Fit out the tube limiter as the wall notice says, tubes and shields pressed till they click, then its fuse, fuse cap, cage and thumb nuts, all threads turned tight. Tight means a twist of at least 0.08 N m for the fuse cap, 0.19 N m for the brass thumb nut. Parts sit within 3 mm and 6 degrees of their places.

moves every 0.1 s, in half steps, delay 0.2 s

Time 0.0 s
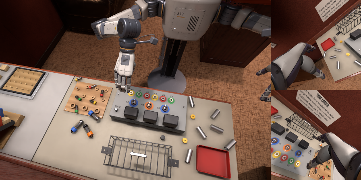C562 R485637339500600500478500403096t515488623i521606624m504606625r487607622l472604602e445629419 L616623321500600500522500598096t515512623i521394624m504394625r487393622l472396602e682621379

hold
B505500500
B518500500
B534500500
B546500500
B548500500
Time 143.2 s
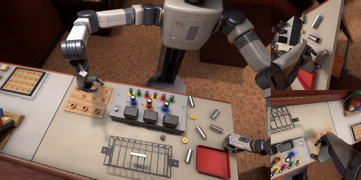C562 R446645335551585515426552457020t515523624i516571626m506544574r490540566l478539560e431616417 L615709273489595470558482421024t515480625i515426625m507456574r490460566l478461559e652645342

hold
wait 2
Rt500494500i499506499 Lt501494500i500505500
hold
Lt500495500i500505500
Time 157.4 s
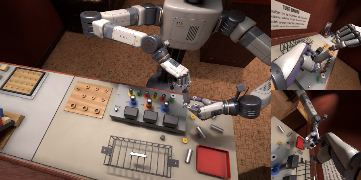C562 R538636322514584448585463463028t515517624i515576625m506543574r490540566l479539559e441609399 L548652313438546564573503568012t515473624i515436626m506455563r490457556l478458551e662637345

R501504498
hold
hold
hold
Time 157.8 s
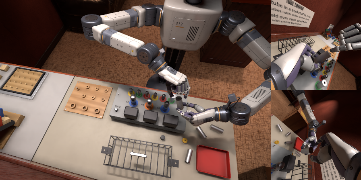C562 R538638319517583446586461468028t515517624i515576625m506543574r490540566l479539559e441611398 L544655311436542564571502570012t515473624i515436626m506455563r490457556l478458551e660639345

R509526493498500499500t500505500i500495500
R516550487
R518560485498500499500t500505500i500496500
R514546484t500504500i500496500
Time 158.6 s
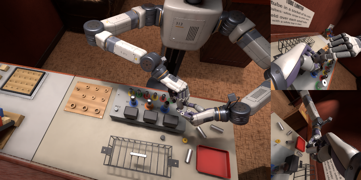C562 R541648316517582445586460468017t515525624i515569625m506543574r490540566l479539559e443616394 L544655311436543564571502570012t515473624i515436626m506455563r490457556l478458551e660639345

Rt500504500i500495500
Rt500502499i500497499
Rt500507498i501493498m500500498r500500498l500500499
Rt500511497i501490497m500500497r500500497l500500497
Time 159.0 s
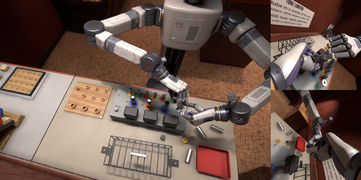C562 R541648316517582445586460468013t515527625i515566626m506543574r490540566l479539559e443616394 L544655311436543564571502570012t515473624i515436626m506455563r490457556l478458551e660639345

Rt501511497i501490497m500500497r500500497
Rt501511497i501489497m500500497r500500497l501500497 Lt501494499i501506499
Rm500500497r500500497 Lt500501500i500501500
Rm500500497r500500497l501501498 Lt500502500i500498500
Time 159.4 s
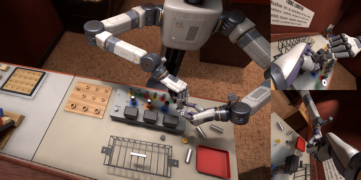C562 R541648316517582445586460468011t515528624i515566625m506543571r490540562l479539556e443616394 L544655311436543564571502570012t515473624i515436626m506455563r490457556l478458551e660639345

Rm500500497r500500497l500500498 Lt500504500i500496500
Lt500508500i500490500m500500502r500501502l500501501
Rm500500497r500501498l500500498 Lt500506500m500499504r501504504l501502505
Lt500502500i500496499m500502508r500501505l501501504
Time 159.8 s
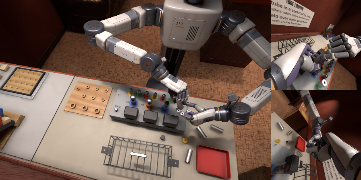C562 R541648316517582445586460468011t515528624i515566625m506544567r490540559l479540554e443616394 L544655311436543564571502570020t515478624i515431626m506455563r490457556l478459551e660639345

Lm500502508r500501503l501502504
Rm500501498r500501499l500501499 Lm500501506r500499504l501501504
Lr500499504l501501504
L507496494r500499503
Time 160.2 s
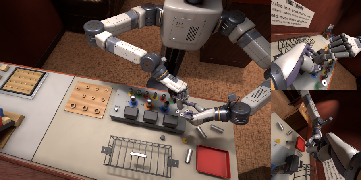C562 R541648316517582445586460468011t515528624i515566625m506544564r490541557l479540552e443616394 L544655311436543564571502570023t515480624i515427625m506457573r490459562l479461557e660639345

Rm500501499r499501499l500501499 L517488483m500500501r500500502
R496508511502494505500e498486506 L537480469
R486522531506482513500 L559478460r500501501
R478532547510468521500e485496522 L573482463r500501501e525510518
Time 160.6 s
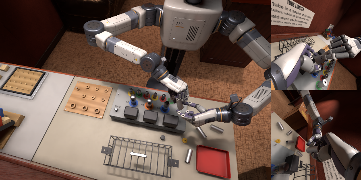C562 R541649316517582446587461469012t515528624i515566625m506545563r490542556l478542551e443616394 L547654309436543564571502570023t515480624i515426625m506456574r490459565l479461559e660639345

R475536557514456524500e486528516 L572490473e525514518
R477538558518448528500 L563496480e522510515
R476538559518442532500 L550498486e522500515
R476542559520440533500 L538500490e516498510
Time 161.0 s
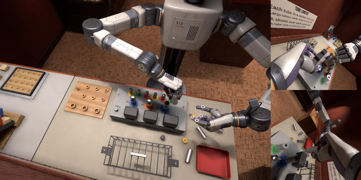C562 R536656327517589457597477489012t515528624i515566625m506545562r490542556l478542551e440618397 L560651303436543564571502570023t515480624i515426625m506456574r490460566l479461559e665640348

R477546562520442533500 L521500495
R479550556518452528500
R483552541510468519500
R490544522505486510500
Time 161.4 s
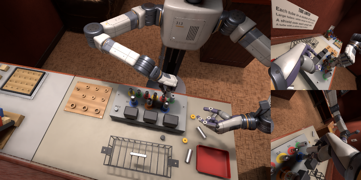C562 R532664339511596473597496524012t515528624i515566625m506545562r490542556l478542551e442621395 L565651301436543564571502570023t515480624i515426625m506456574r490460566l479461559e667640349

R495526509
hold
hold
hold
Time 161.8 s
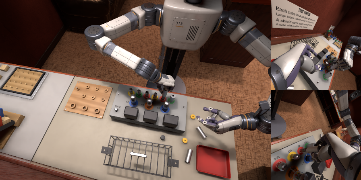C562 R530670341508597475595500530012t515528624i515566625m506545562r490542556l478542551e442623394 L565651301436543564571502570023t515480624i515426625m506456574r490460566l479461559e667640349

hold
R502520501503498499500
R502540501
R502558501
R500560500e501522498
R500558500
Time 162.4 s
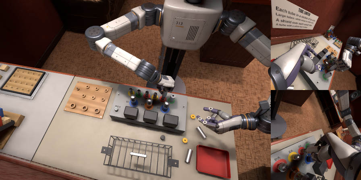C562 R531675342509597477595499531012t515528624i515566625m506545562r490542556l478542551e442626394 L565651301436543564571502570023t515480624i515426625m506456574r490460566l479461559e667640349

R500554500
R500542500
R500532500
R500522500
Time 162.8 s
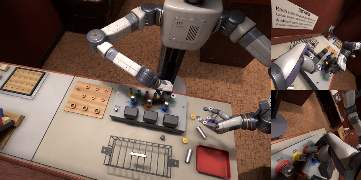C562 R531685342509597477595499531012t515528624i515566625m506545562r490542556l478542551e442631393 L565651301436543564571502570023t515480624i515426625m506456574r490460566l479461559e667640349

R500528500
R498532499
R498540499
R496540501
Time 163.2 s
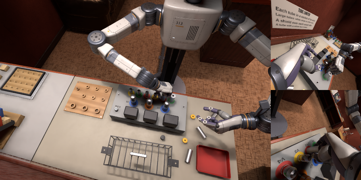C562 R531687342509596475595499531013t514527624i515564625m506546561r490542556l478542551e442632394 L565651302436543564571502570023t515480624i515426625m506456574r490460566l479461559e667640349

R496536501
R496520501
R496504501e501490498
R496500501
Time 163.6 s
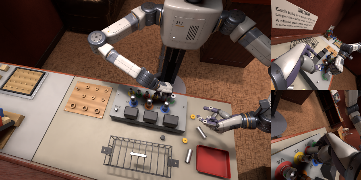C562 R531688342510596475595498531013t515526624i515563624m506546560r490542556l478542551e442632394 L565651302436543564571502570023t515480624i515426625m506456574r490460566l479461559e667640349

hold
hold
Rt501508498i501492498
Rt500503500i500497500
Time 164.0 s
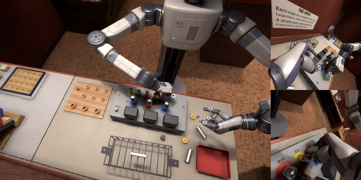C562 R531687342509597476595499531013t514528624i515565625m506545562r490542556l478542551e442631393 L565651301436543564571502570023t515480624i515426625m506456574r490460566l479461559e667640349

Rt500499500i500501500
Rt500497500i500503500
Rt500495500i500505500
Rt501491500i500510500m500499505r500500503l500498504
Rr500499504l500499503
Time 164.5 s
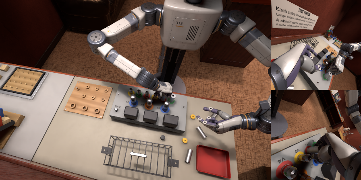C562 R531687342509597476595499531018t514524624i515568625m506545562r490542556l478542551e442631394 L565651301436543564571502570023t515480624i515426625m506456574r490460566l479461559e667640349

Rm500499511r500498507l501498506
Rm500499508l501499504
Rm500500508r500501503l500500503
R500502500m499501509r500500502l500500502
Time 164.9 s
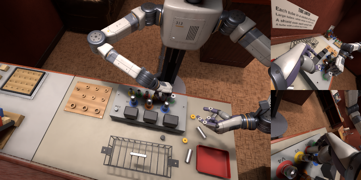C562 R531687342509597476595499531028t515517624i515576625m507543569r490540563l478539557e442631394 L565651302436543564571502570023t515480624i515426625m506456574r490460566l479461559e667640349

R502480501m499501509r500500502
R503452499m499503509
R503412499l501500501
R500388500m500500499e499450502
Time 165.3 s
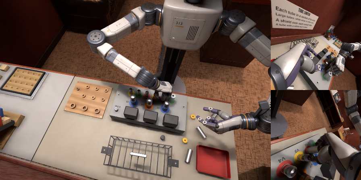C562 R531683342509597477595499531029t515517624i515577625m506543579r490541565l478539559e442629394 L565651301436543564571502570023t515480624i515426625m506456574r490460566l479461559e667640349

R500380500m501498497e501440503
R500390500m501498497
R500414500m500499498
R501436498m500501497
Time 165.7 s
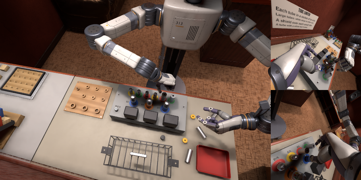C562 R531662342509597476595499531028t515517624i515577625m506542577r490541566l479539560e442619394 L565651302436543564571502570023t515480624i515426625m506456574r490460566l479461559e667640349

R500464500
R500486500
hold
hold
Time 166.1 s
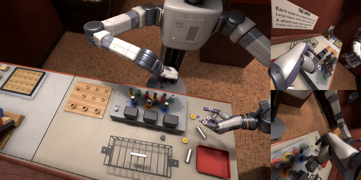C562 R531654342509597477595499531029t515517624i515577625m506543575r490541566l479539560e443616394 L565651301436543564571502570023t515480624i515426625m506456574r490460566l479461559e667640349

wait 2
B500500499
B500500492
B500500480
B500500465
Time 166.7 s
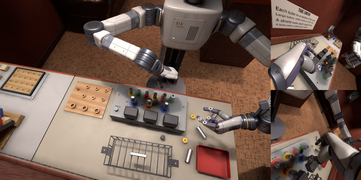C562 R530654342508597476595499530029t515517624i515577625m506544574r490541566l479539560e443616395 L564651301436543564572502570023t515480624i515426625m506456574r490460566l479461559e666640348

B500500450
B500500438
B500500430
B500500425
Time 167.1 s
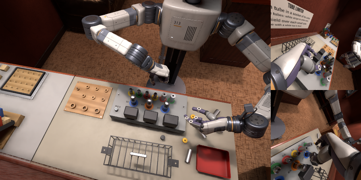C562 R517654348505597476598499517029t515517624i515577625m506544574r490541566l479539560e437616412 L545651303445542572580502560023t515480624i515426625m506456574r490460566l479461559e652640337

B499500422
B499500424
B500500429
B500500436
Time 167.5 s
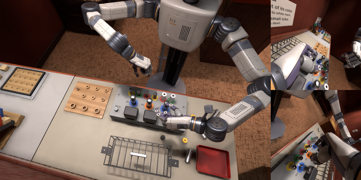C562 R496654362500597475600499496029t515517624i515577625m506544574r490541566l479539560e432616441 L514651312462543582591502541023t515480624i515426625m506456574r490460566l479461559e626640322

B500500448
B500500461
B500500475
L503500499
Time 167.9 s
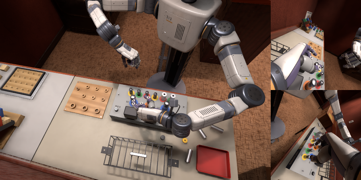C562 R483654374496597475598499480029t515517624i515577625m506544574r490541566l479539560e432616463 L493651323476543587597502526023t515480624i515426625m506456574r490460566l479461559e605640314

hold
hold
hold
hold
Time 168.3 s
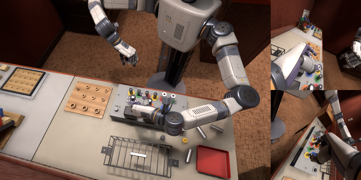C562 R482654376496597475598499479029t515517624i515577625m506544574r490541566l479539560e433616465 L492651324477543588597502525023t515480624i515426625m506456574r490460566l479461559e603640314

L502500501498502499500t500499500
L521498495487508500500t500496500i500502500
L545496489473514499500t501492499i501507499m500500498r500500498l500499498
L564492483458524499500t500498500i500502500m499500500r499500500l500499500
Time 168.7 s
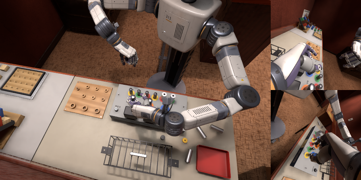C562 R482654376496597475598499478029t515517624i515577625m506544574r490541566l479539560e433616465 L493651324479545587597502523022t515479624i515427625m506456574r490460566l479461559e604640314

L575492483449532499500t500503500i500498500m500500501r500500501l500500501
L574492484445538499500i499497501
L571494486442538500500
L566494488444542501500e521462501
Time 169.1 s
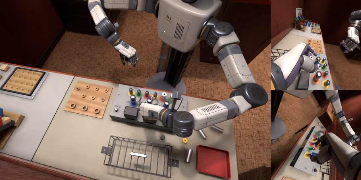C562 R482654376496597475598499478029t515517624i515577625m506544574r490541566l479539560e433616465 L506651320494569572600506503021t515478624i515428625m506457574r490460566l479461559e608634313

L566494488446542502500e521464501
L565496490449546500500
L563496491449546500500
L563496491451548501500
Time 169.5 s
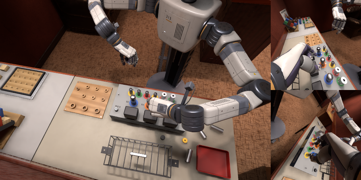C562 R482654376496597475598499478029t515517624i515577625m506544574r490541566l479539560e433617465 L520651317509590542597503474022t515479624i515427626m506457574r490460566l479461560e613628314

L563498491452550502500
L565500492455552501500
L563500491458554499500
L564502489461556501500
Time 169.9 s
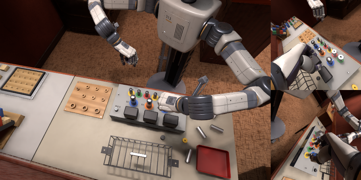C562 R482654376496597475598499478029t515517624i515577625m506544574r490541566l479539560e433617465 L532651314516598507583491445022t515479624i515427626m506457574r490460566l479461560e617625315

L565504490464558500500
L567510491468560499500e536492511
L568514489472562496500
L566520488474564495500
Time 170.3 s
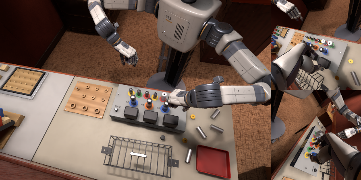C562 R482654376496597475598499478029t515517624i515577625m506544574r490541566l479539560e433617465 L544651311513597477558474423022t515479624i515427626m506457574r490460566l479461560e624625317

L564524487477564494500
L562532487482564491500
L561538486485564488500
L558546487490566486500
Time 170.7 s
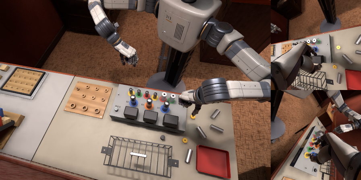C562 R482654376496597475598499478029t515517624i515577625m506544574r490541566l479539560e433616465 L556656307502591459521460411022t515479624i515427626m506457574r490460566l479461560e631625319

L554550488493566485500
L547556487496566482500
L543562488497566480500
L538568488500566477500
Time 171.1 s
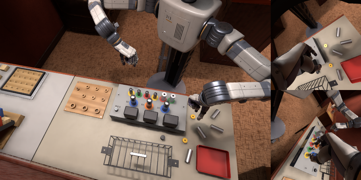C562 R482654376496597475598499478029t515517624i515577625m506544574r490541566l479539560e433616465 L566665305492589455479455413022t515479624i515427626m506457574r490460566l479461560e637628322

L534572489503564474500
L531576490506562472500e491512497
L529578489507560470500e491508495
L529582489507558469500e485516495
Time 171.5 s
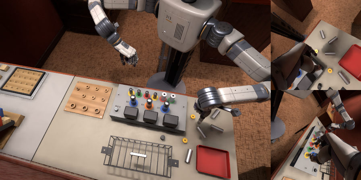C562 R482654376496597475598499478029t515517624i515577625m506544574r490541566l479539560e433616465 L573678303489591461438463431022t515479624i515427626m506457574r490460566l479461560e638631322

L530584488509552469500e486518493
L525578490506538477500e489518496
L518562492503522486500
L506534496502510494500
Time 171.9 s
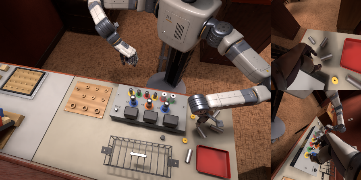C562 R482654376496597475598499478029t515517624i515577625m506544574r490541566l479539560e433617465 L579694301495595469413480455022t515479624i515427626m506457574r490460566l479461560e635634321

hold
L500502500500500500500
hold
hold
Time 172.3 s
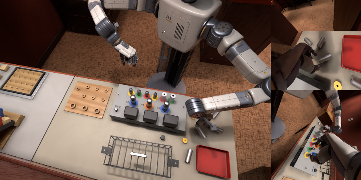C562 R482654376496597475598499478029t515517624i515577625m506544574r490541566l479539560e433616465 L580699301496595469410483459022t515479624i515427626m506457574r490460566l479461560e635635321

L503516497
L505532493
L505546491
L505546491
L505540493
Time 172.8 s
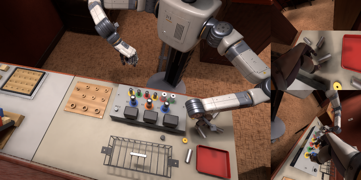C562 R482654376496597475598499478029t515517624i515577625m506544574r490541566l479539560e433616465 L580702300496595469411483459022t515479624i515427626m506457574r490460566l479461560e634636321

L504530495
L501516498
L500506500
hold
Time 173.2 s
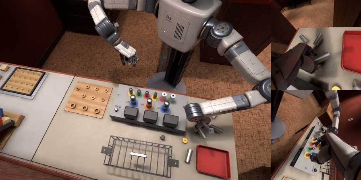C562 R482654376496597475598499478029t515517624i515577625m506544574r490541566l479539560e433616465 L581710299496595469411483459022t515479624i515427626m506457574r490460566l479461560e634638321

hold
Lt500494500i500506500
hold
Lt500495500i500506500
Lt500496500i500506500
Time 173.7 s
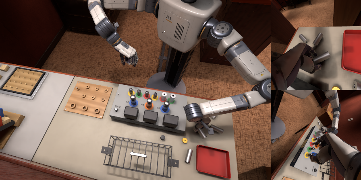C562 R482654376496597475598499478029t515517624i515577625m506544574r490541566l479539560e433616465 L581710299496595469411483459017t515476624i515430626m506457574r490460566l479461560e634638321

Lt500496500i501506500
Lt500498500i500504499
Lt500494498i501507497m500500498r500500498l500500499
Lt501489497i502511496m500500497r500500497l501500497
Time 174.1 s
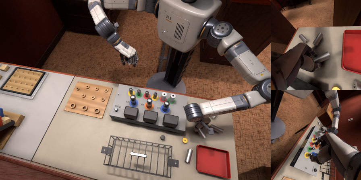C562 R482654376496597475598499478029t515517624i515577625m506544574r490541566l479539560e433616465 L581710299496595469411483459012t515473625i515435626m506457574r490460566l479461560e634638321

R501498492499502496500 L498484499499496502500t501488497m500500497r500500497
R501494475500504489500 L496456501497492501500t501488497m500500497r500500497l501499497
R499490455499506478500 L490426503493476506500m500500497r500500497
R500488441497508467500 L485412507490456509500i501510497m500500497r500500497l500500498
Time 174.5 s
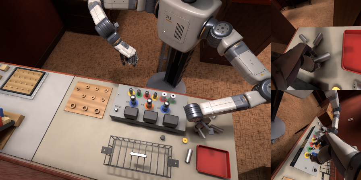C562 R482654375497597475597497478029t515517624i515577625m506544574r490541566l479539560e433617464 L581708299496595469411482457011t515473624i516436625m507456571r490460563l479461557e634637321

R499486434496512458500 L479412510487440512500m500500497r500500497l500500498
R498488435498514454500 L475418510485432512500
R497488439498514452500e504546472 L476426508485432512500m500500497r500499497l500499498
R498490442496514452500e506546472 L476432508485430512500
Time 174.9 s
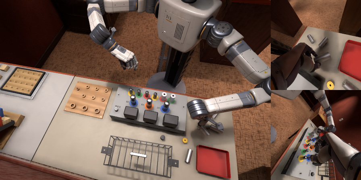C562 R483651364517595474593476472029t515517624i515577625m506544574r490541566l479539560e433624457 L578692300500592462428473436011t515473624i516436625m507456567r490460560l479460554e635634321

R499490444496514452500e508558471 L478436507488430510500m500500497l500499498
R501492445496514452500e514580469 L478440507488428509500m500499498r499499499e491486495
R499492444496514452500e521594467 L477440504490430509500
R499492444496514452500e528596463 L475444506491430507500
